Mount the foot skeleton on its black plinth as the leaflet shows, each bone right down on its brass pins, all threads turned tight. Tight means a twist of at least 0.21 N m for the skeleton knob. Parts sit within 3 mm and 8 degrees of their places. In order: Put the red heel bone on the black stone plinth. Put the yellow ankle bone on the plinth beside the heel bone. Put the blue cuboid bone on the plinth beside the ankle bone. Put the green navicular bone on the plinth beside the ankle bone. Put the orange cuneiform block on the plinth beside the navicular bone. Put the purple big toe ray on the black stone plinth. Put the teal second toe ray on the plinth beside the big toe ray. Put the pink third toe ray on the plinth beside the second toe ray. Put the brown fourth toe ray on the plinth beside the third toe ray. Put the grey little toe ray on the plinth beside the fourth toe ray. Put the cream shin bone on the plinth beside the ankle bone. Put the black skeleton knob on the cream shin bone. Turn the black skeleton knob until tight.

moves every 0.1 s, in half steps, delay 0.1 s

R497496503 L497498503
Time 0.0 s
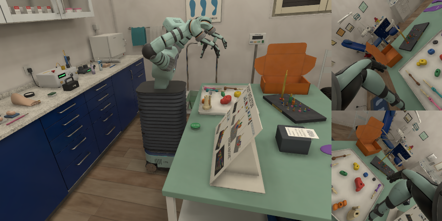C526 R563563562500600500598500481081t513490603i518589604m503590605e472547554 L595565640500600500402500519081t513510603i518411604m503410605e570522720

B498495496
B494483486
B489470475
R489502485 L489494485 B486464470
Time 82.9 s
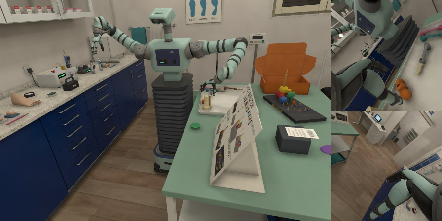C526 R383549606500600500472500404081t513490603i518589604m503590605e388523700 L563625572484598514575521437072t513503604i518419605m503419605e623555602

L495526503
L493534505
L492538506
L493536505
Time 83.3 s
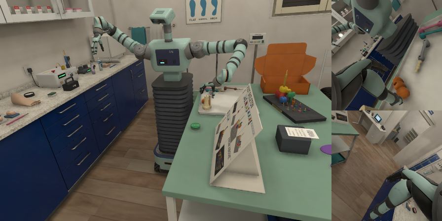C526 R383549606500600500472500404081t513490603i518589604m503590605e388523700 L562630572484598514575521437072t513503604i518419605m503419605e622558600

L495532505
L496526507500498500500
L497518505
L497510503
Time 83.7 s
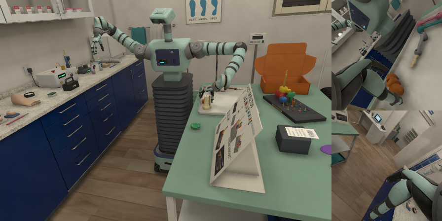C526 R383549606500600500472500404081t513490603i518589604m503590605e388523700 L561638573484598514575521437072t513503604i518419605m503419605e621562598

L499506504
hold
hold
hold
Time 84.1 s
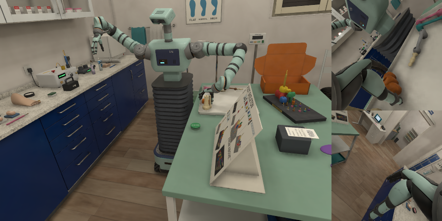C526 R383549606500600500472500404081t513490603i518589604m503590605e388523700 L560640573484598514575521438072t513503604i518419605m503419605e621563598

Lt500494500i500504500m500506500
hold
Lt500495500i500504500m500506500
Lt500495500i500504500m500505500
Lt500495500i500504500m500505500
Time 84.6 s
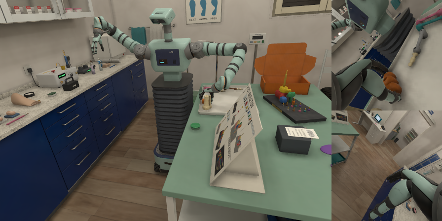C526 R383549606500600500472500404081t513490603i518589604m503590605e388523700 L560640573484598514575521438059t513497604i518424605m503426605e621563598

Lt500495500i500504500m500505500
Lt500495500i500504500m500505500
Lt500501500i500504500m501500500
Lt500501500i500501500m500499500
Lt500493500i500503500m500502500
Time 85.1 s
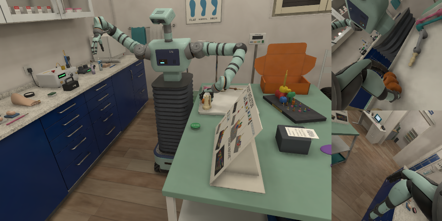C526 R383549606500600500472500404081t513490603i518589604m503590605e388523700 L560640573484598514575521438053t513494604i518428605m503429605e621563598

Lt500485500i500506500m500505500
Lt501481498i500510499m500506499
L500490502m500506499
L500480502t501483498i499511499m500507499
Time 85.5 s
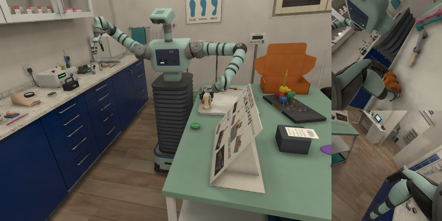C526 R383549606500600500472500404081t513490603i518589604m503590605e388523700 L561640573484598514575521438051t513492605i518429605m503429605e621563598

L504466501500504502500
L510454500500508500500
L524454495500516500500
L546458488500528500500
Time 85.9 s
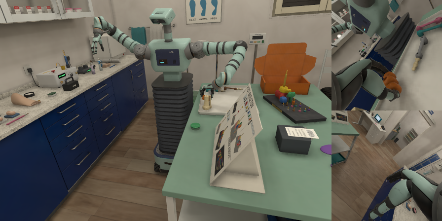C526 R383549606500600500472500404081t513490603i518589604m503590605e388523700 L563631573485598515571521432050t513492605i518429605m503429605e622559600

L562464481500536500500
L568470481500538500500
L568474481500538498500
L568476481500538498500
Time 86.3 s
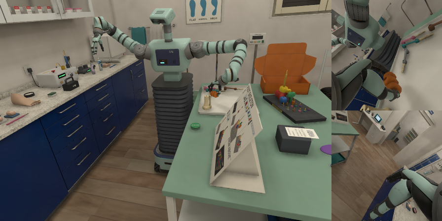C526 R383549606500600500472500404081t513490603i518589604m503590605e388523700 L578625568489598518549521416050t513492605i517429605m503429605e620557598

L568476481500538498500
L570478481500538498500
L570480481500538498500
L570480481500538498500
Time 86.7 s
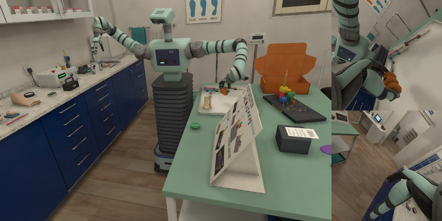C526 R383549606500600500472500404081t513490603i518589604m503590605e388523700 L591621564493598520527521406050t513492605i517429605m503429605e619556596

L570480481498538498500
L570482481498538498500
L572484482500538498500
L572484482501538496500
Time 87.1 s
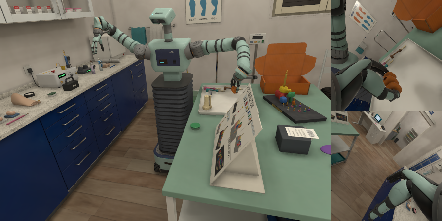C526 R383549606500600500472500404081t513490603i518589604m503590605e388523700 L607617560499598520500520402050t513492605i517429605m503429605e617552594

L572484482499540496500
L572484482498540498500
L572484480500538498500
L572486480500538498500
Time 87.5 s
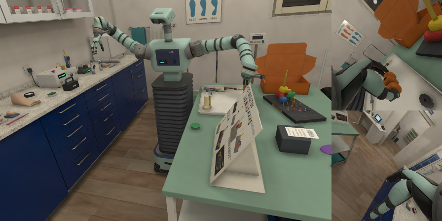C526 R383549606500600500472500404081t513490603i518589604m503590605e388523700 L623614555505598520473520406050t513492605i517429605m503429605e615549592

L572486482498540498500
L572486482498540498500
L572488482498538498500
L574490482498538498500
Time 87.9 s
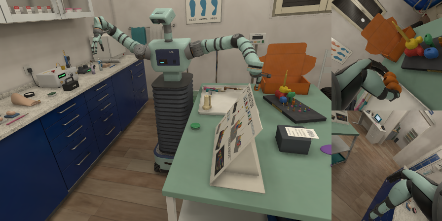C526 R383549606500600500472500404081t513490603i518589604m503590605e388523700 L639612551510598517447520418050t513492605i517429605m503429605e614548592

L574492480498538498500
L572492480500538498500t499483498m501507499
L572494482500540498500
L574496482498540500500
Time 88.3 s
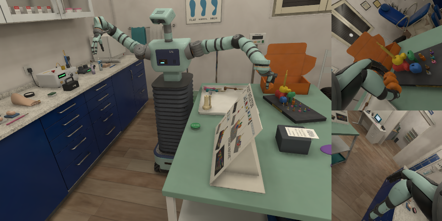C526 R383548606500600500472500404081t513490603i518589604m503590605e388523700 L657611545515598514424521439050t512492605i518429605m503429605e616549594

L574498482496538499500
L572500482497538497500
L574504482498540498500
L572508482498540498500t502483498
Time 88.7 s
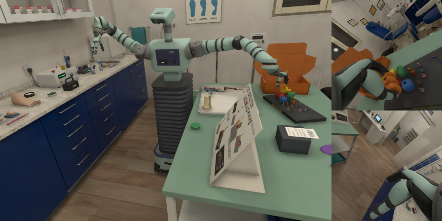C526 R383548606500600500472500404081t513490603i518589604m503590605e388523700 L671612541518598509411520459050t511492604i518429605m504429605e618551596

L568514483498536498500
L559520485498534500500
L546526488498530500500
L532528493498526498500
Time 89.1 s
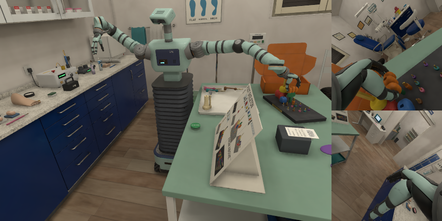C526 R383548606500600500472500404081t513490603i518589604m503590605e388523700 L685616537519598504403520483050t512492605i518429605m504429605e618557595

L517526496498520498500
L506520499498514500500
L502510502498508500500
L500500502
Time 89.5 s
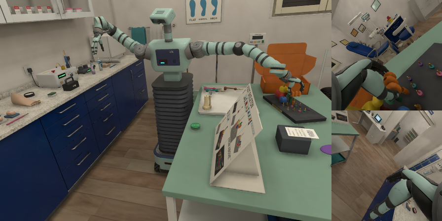C526 R383548606500600500472500404081t513490603i518589604m503590605e388523700 L689622536520598501402520496050t512492605i518429605m504429605e619561596

hold
hold
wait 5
L497498503
L497502503502500498500
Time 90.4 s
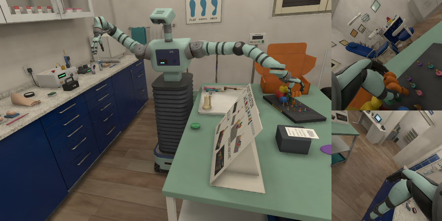C526 R383548606500600500472500404081t513490603i518589604m503590605e388523700 L689622536520598500402520496050t512492605i518429605m504429605e619561596

L497506503504500499500t502483498m500507499
L497506503
L499506504
L500506502
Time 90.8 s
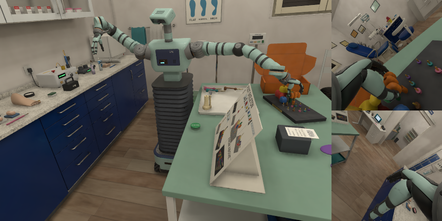C526 R383548606500600500472500404081t513490603i518589604m503590605e388523700 L689624536521598502402521497050t513492605i518429605m503429605e619562595

L500506502
L498508502
L497508503
L499506504
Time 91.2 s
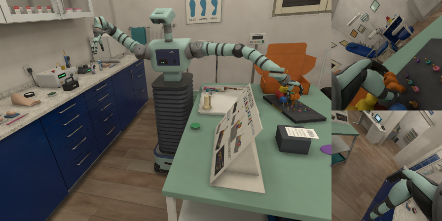C526 R383548606500600500472500404081t513490603i518589604m503590605e388523700 L688627536521598502402521497050t513492605i518429605m503429605e619564595

L500506502
L500506502
L500508502
L499506504
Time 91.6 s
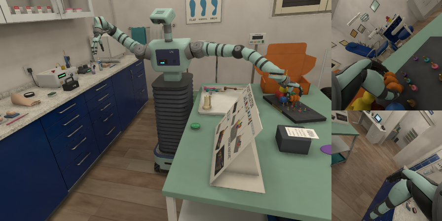C526 R383548606500600500472500404081t513490603i518589604m503590605e388523700 L689629536521598502402521497050t513492605i518429605m503429605e618566594

hold
L500500502
L500500502
hold
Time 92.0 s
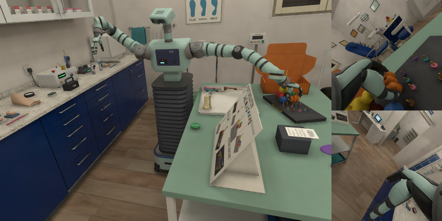C526 R383549606500600500472500404081t513490603i518589604m503590605e388523700 L689630536521598502402521497050t514492605i518429605m503429605e618567594

hold
L500498502
hold
Lt499483498
hold
Lt499487499i500508500m500505499
Lt500496500i500503500m500502500
Lt501501500i500499500m500499500
Lt501501500i500499500m500499500
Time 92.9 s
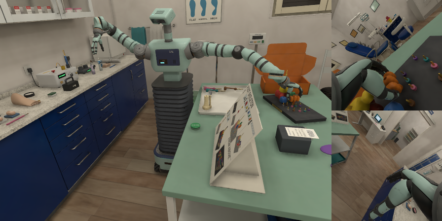C526 R383549606500600500472500404081t513490603i518589604m503590605e388523700 L689630536521598502402521497051t513492605i518428605m503429605e618566594

Lt500502500i500498500m500498500
Lt500502500i500498500m500498500
L500496502t500505500i500495500m500495500
Lt499504500i500497500m500496500
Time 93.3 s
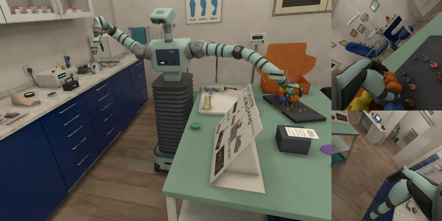C526 R383548606500600500472500404081t513490603i518589604m503590605e388523700 L689630536521598502402521497056t514495605i518426605m503426605e618566594

hold
hold
L500494502
L497486503
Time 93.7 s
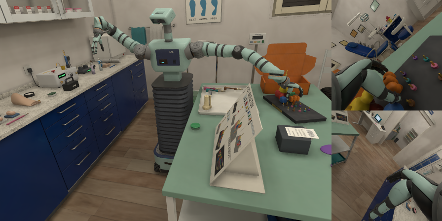C526 R383548606500600500472500404081t513490603i518589604m503590605e388523700 L689630536521598502402521497063t513498605i518423605m503423605e618566594

L493478503
L491466502
L489454502
L487440501
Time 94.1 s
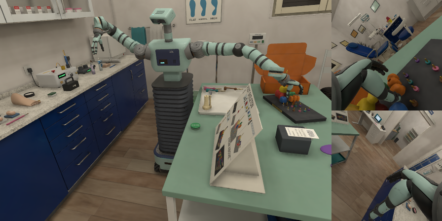C526 R383548606500600500472500404081t513490603i518589604m503590605e388523700 L688625536521598502402521497063t513499605i518423605m503423605e619563595

L489428502t500498500i500503500m500503500
L493416503t500492500i500509500m500508500
L498410502t500488500i500513500m500512500
L500412502t500489500i500512500m500512500
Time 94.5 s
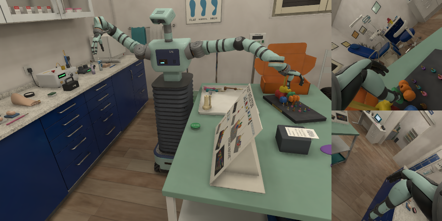C526 R383548606500600500472500404081t513490603i518589604m503590605e388523700 L686609536521598502402521497053t513494605i518429605m503428605e621553599

L502420502t500490500i500505500
L502434502t500497500i500505500m500505500
L502448502t500497500m500503500
L502468502t500500499i500501500m500501500
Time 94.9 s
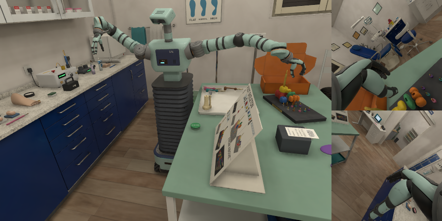C526 R383549606500600500472500404081t513490603i518589604m503590605e388523700 L686593536521598502402521497034t513484605i518438605m503438605e621548602

L500484502t500493499i500504500m500503500
Lt500499500i500501500m501500500
Lt500494499i500505499m500502499
Lt499501500i500499500m501500500
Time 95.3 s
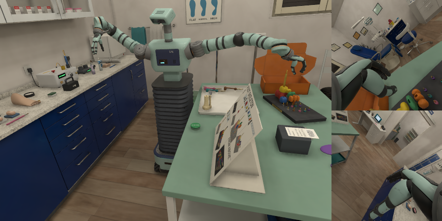C526 R383548606500600500472500404081t513490603i518589604m503590605e388523700 L686590536521598502402521497027t513481604i518442605m504440605e621547602

Lm500500501
Lm500499501
L496500499500502502500
L486512491492502506500
L472526477485502513500
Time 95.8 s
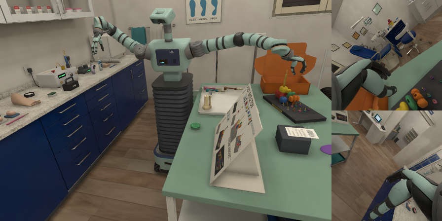C526 R383548606500600500472500404081t513490603i518589604m503590605e388523700 L686591535519598501402520497029t512481604i518440605m504440606e621547602

L457538465477502521500
L439548455470500530500
L422556447464496541500
L405560441455492551500e507522504
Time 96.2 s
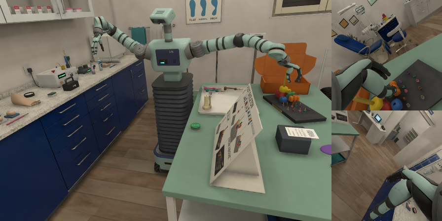C526 R383548606500600500472500404081t513490603i518589604m503590605e388523700 L674601526501598482400500495029t512482604i518440605m504440606e621548602

L389558440451486561500e510526509
L378552443451478571500e509522506
L368540449452468583500e510522510
L367524455454458594500e512524517
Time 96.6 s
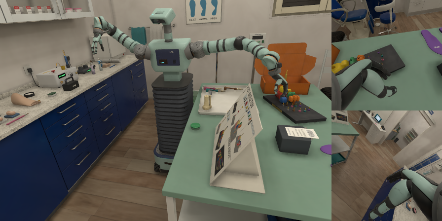C526 R383548606500600500472500404081t513490603i518589604m503590605e388523700 L647614511463576447413451490029t512482604i518440605m504440606e623553602

L373508463460448604500e514528518
L387492474468440612500e515526522
L407480485477432618500e516522528
Re500500498 L430472492488426622500e516522528
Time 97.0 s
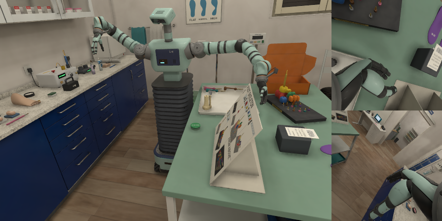C526 R383549606500600500472500404081t513490603i518589604m503590605e388522700 L619613501460514410493401487029t512482604i518440605m504440606e626559608

Re500500498 L454470502498422625500e516520530
Re500500498 L475476513506420625500e517518535
L491484522514420624500
L501494533521422622500
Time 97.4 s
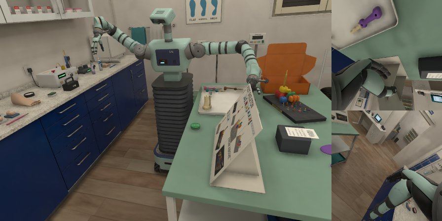C526 R383549606500600500472500404081t513490603i518589604m503590605e388522700 L614608502509503400571430504029t512482604i518440605m504440606e629562613

L505504542526424617500
L505512550530428610500
L502518556531432597500
L495520558533436588500
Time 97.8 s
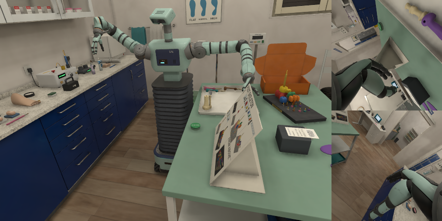C526 R383549606500600500472500404081t513490603i518589604m503590605e388522700 L616612512542548423588499547029t512482604i518440605m504440606e632562622

L489520559533444579500e506492526
L485518558531450569500e506494526
L481514555530456556500e505488524
L481512549526462547500e502484517
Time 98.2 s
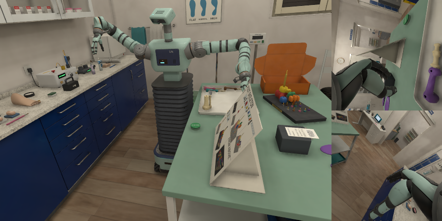C526 R383548606500600500472500404081t513490603i518589604m503590605e388522700 L613618526529585456552525582029t512482604i518440605m504440606e634560628

L482510541523470536500
L487504530517478526500
L491500521511486517500
L495500511506494508500
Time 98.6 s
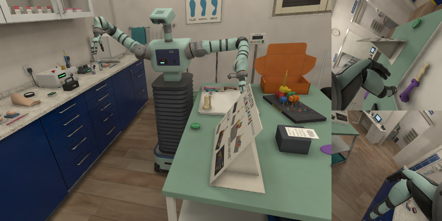C526 R383549606500600500472500404081t513490603i518589604m503590605e388522700 L609621535513596474527522594029t512482604i518440605m504440606e635558632

hold
hold
L500496502
hold
L502504502
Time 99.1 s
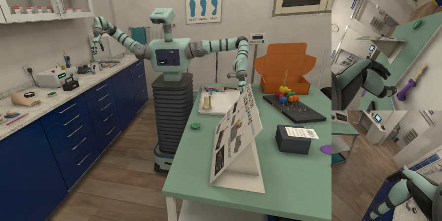C526 R383549606500600500472500404081t513490603i518589604m503590605e388522700 L609621535512596476525520595029t512482604i518440605m504440606e635558632

L503522497
L504538491
L507550487
L507554487
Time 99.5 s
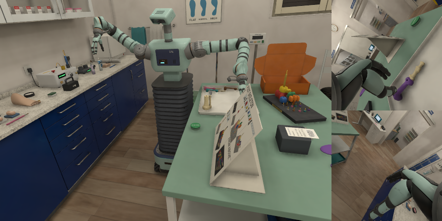C526 R383549606500600500472500404081t513490603i518589604m503590605e388522700 L609628534512596476525520595029t512482604i518440605m504440606e634559629

L507548489
L504540493
L503530495
L503522497
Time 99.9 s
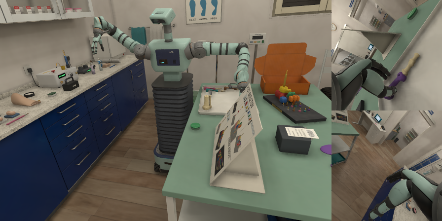C526 R383548606500600500472500404081t513490603i518589604m503590605e388522700 L611639531512596476525520595029t512482604i518440605m504440606e634567626

L500512498
L500506500
hold
hold
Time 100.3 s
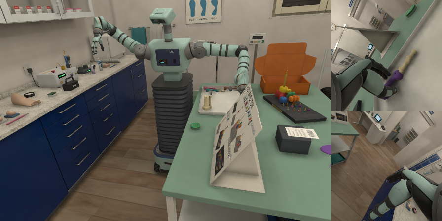C526 R383549606500600500472500404081t513490603i518589604m503590605e388522700 L611642530512596476525520595029t512482604i518440605m504440606e633572625

hold
Lt500496500i500505500m500506499
hold
Lt500496501i500505500m500506500
Lt500497500i500505500m500505500
Lt500496500i500505500m500505500
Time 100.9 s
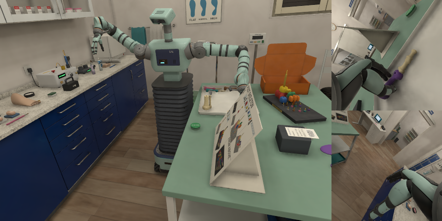C526 R383549606500600500472500404081t513490603i518589604m503590605e388522700 L611642530512596476525520595021t512478604i518445605m504445605e633572625

Lt500495500i500505500m500505500
Li500506500m500505500
Li500506500m500505500
Lt500496499i500503499m500501499
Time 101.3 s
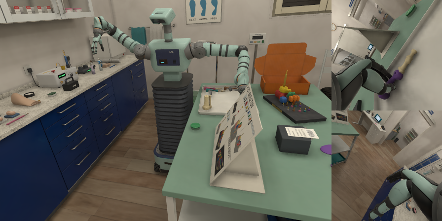C526 R383549606500600500472500404081t513490603i518589604m503590605e388522700 L611642530512596476525520595012t512475605i518450606m504450606e633572625

Lt501489496i499505497m500502498
Lt502483494i499508496m500503497
Lt502483494i499510496m500505498
L502490502m500506498
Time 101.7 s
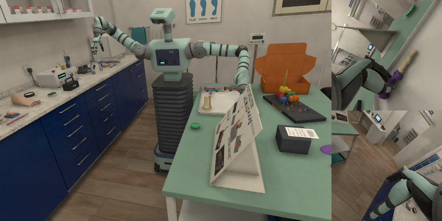C526 R383549606500600500472500404081t513490603i518589604m503590605e388522700 L611642530512596476525520595009t513473604i517451605m503451605e633572625

L502478502
L501466504500500498500
L503452507503500495500i500511496
L509440512509500490500
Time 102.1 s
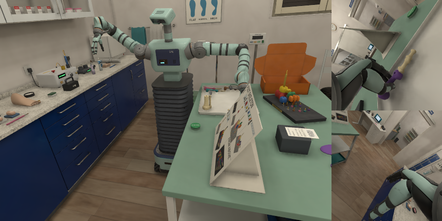C526 R383549606500600500472500404081t513490603i518589604m503590605e388522700 L611638530513596476526520595009t513473604i517451605m503451605e633568625

L523436518515500481500e485408493
L530434519518500475500e495448513
L543430518520500474500
L558424515521500472500
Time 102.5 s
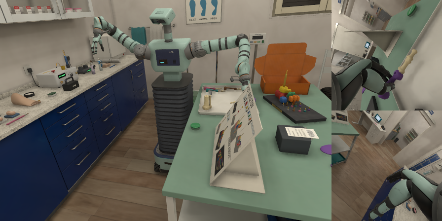C526 R383549606500600500472500404081t513490603i518589604m503590605e388522700 L616625534525596485527508596009t513473604i518451605m503451605e632552625

L567424511521500472500e505508513
L572426506520500476500
L575428503517500479500
L575428503515498481500
